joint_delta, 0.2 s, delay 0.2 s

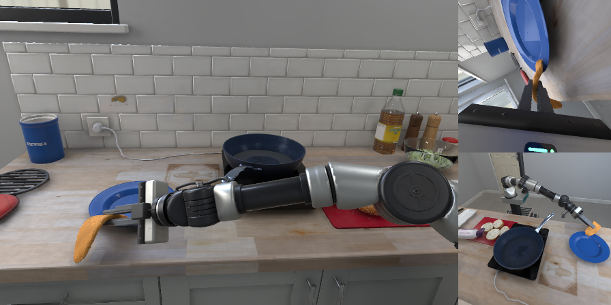R joints -52 73 37 43 -103 15 14, 436 842 65, 43 82 -39, -63 -3 -77, 12. Torso joints 144. Camera -166 616 487, 92 -8 -39, -8 -100 2

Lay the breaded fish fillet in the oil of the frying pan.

R501527546436552531688497
